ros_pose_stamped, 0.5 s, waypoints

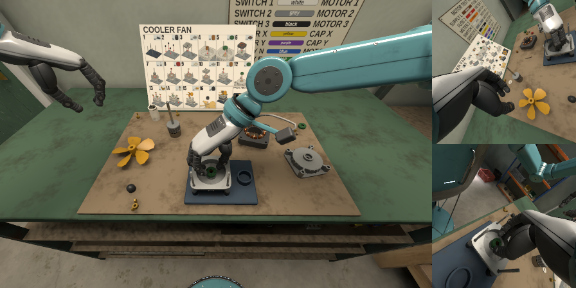R 412 11 81, 0 0 -100, -25 97 0, 23, tips 16 28 125, 24 66 125, 7 66 126. L 499 284 202, 0 0 -100, -70 71 0, 24, tips 15 -27 124, 24 -66 125, 6 -67 125. Base. Head 0 48. Camera 200 0 399, 67 0 -74, 0 -100 0
right_pose: {position: {x: 0.4120, y: 0.0111, z: 0.0809}, orientation: {x: -0.128, y: 0.992, z: 0.000, w: 0.000}}
right_gripper: {position: 0.0234}
right_thumb: {thumb_x: 0.0156, thumb_y: 0.0277, thumb_z: 0.1246}
right_index: {index_x: 0.0242, index_y: 0.0661, index_z: 0.1253}
right_middle: {middle_x: 0.0069, middle_y: 0.0662, middle_z: 0.1257}
left_pose: {position: {x: 0.4990, y: 0.2838, z: 0.2017}, orientation: {x: -0.381, y: 0.925, z: 0.000, w: 0.001}}
left_gripper: {position: 0.0238}
left_thumb: {thumb_x: 0.0148, thumb_y: -0.0274, thumb_z: 0.1243}
left_index: {index_x: 0.0237, index_y: -0.0659, index_z: 0.1251}
left_middle: {middle_x: 0.0062, middle_y: -0.0665, middle_z: 0.1253}
base: {forward: 0.0000, left: 0.0000, turn_left: 0.000}
head: {pan: 0.000, tilt: 0.838}

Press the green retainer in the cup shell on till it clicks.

right_pose: {position: {x: 0.4120, y: 0.0111, z: 0.0807}, orientation: {x: -0.129, y: 0.992, z: 0.000, w: 0.000}}
right_gripper: {position: 0.0000}
right_thumb: {thumb_x: 0.0165, thumb_y: 0.0503, thumb_z: 0.1186}
right_index: {index_x: 0.0221, index_y: 0.0496, index_z: 0.1225}
right_middle: {middle_x: 0.0059, middle_y: 0.0511, middle_z: 0.1218}
left_pose: {position: {x: 0.4987, y: 0.2837, z: 0.2019}, orientation: {x: -0.381, y: 0.925, z: 0.000, w: 0.001}}
left_thumb: {thumb_x: 0.0149, thumb_y: -0.0271, thumb_z: 0.1243}
left_index: {index_x: 0.0233, index_y: -0.0666, index_z: 0.1256}
left_middle: {middle_x: 0.0061, middle_y: -0.0659, middle_z: 0.1254}
base: {forward: 0.0000, left: 0.0001, turn_left: 0.000}
